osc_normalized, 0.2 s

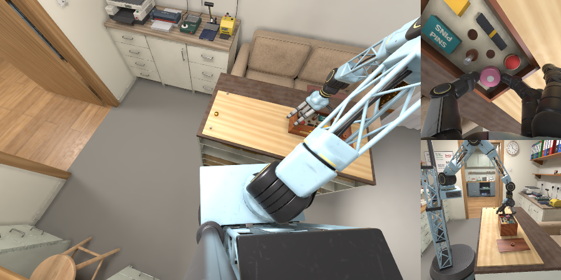R 546 -422 129, -2 3 -100, -42 91 3, 43, tips 0 -35 175, 30 110 167, 0 31 178, -30 114 166. Camera 1 200 952, 43 -2 -90, -5 -100 0

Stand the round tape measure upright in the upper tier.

[0.003, 0.004, 0.006, 0.000, 0.000, 0.000, 0.63, 0.000, -0.011, -0.003, 0.000, 0.000, 0.000, 0.000, 0.016, 0.007, 0.000, -0.009, 0.009]
